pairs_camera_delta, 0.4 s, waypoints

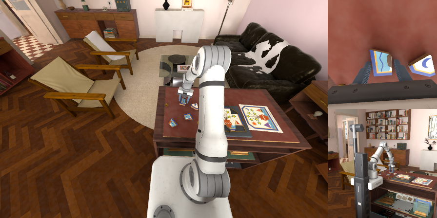R 166 -70 917, 0 62 78, 94 27 -21, 55. Base. Head 3 52. Camera 1530, 0 -62 -78

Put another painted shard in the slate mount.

position x=+0 y=+1 z=+1 grip=-12 | base forward=+0 left=+0 turn_left=+0.0
